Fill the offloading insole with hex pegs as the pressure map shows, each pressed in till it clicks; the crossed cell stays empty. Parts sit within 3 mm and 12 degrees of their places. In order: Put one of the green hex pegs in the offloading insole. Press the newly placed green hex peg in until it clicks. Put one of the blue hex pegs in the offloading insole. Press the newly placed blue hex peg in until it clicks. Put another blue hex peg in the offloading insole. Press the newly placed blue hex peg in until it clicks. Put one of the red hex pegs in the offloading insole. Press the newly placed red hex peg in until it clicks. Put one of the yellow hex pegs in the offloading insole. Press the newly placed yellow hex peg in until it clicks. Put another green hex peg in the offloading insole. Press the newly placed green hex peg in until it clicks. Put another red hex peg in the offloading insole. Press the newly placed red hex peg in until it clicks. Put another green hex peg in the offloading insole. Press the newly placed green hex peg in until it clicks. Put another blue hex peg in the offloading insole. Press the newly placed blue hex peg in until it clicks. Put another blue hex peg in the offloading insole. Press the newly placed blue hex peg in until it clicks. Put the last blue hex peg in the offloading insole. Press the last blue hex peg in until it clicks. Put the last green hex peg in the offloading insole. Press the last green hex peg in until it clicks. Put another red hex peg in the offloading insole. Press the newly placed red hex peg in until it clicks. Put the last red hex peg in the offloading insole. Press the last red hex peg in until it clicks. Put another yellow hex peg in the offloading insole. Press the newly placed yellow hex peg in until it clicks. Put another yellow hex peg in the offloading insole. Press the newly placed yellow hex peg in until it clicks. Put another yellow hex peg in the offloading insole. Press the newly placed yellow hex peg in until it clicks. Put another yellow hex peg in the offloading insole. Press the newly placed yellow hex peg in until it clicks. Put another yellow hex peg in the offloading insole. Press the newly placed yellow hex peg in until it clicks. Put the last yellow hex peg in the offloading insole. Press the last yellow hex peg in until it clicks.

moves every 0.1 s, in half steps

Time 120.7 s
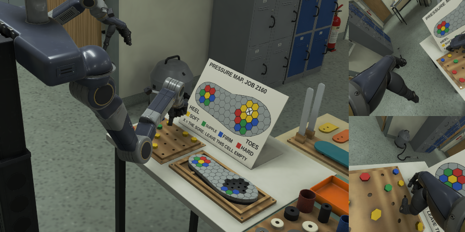C530 R508740656500600499519501598021t517521606i517572608m507544574r490540566l479539559e479713560 L450673687500600500424500435096t515512623i521394624m504394625r487393622l472396602e367666687

R458508581502498499500
R462518570502498499500
R469520556
R478518542502498499500
R487516525
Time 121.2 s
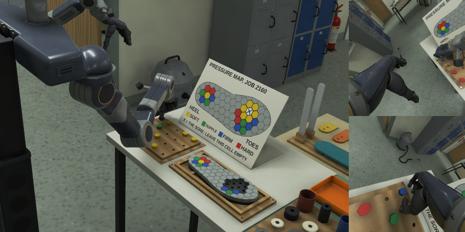C530 R500745673500600499517501599021t517521606i517572608m507544574r490540566l479539559e479707572 L450673687500600500424500435096t515512623i521394624m504394625r487393622l472396602e367666687

R492514512
R497506503
hold
hold
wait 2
R500498496
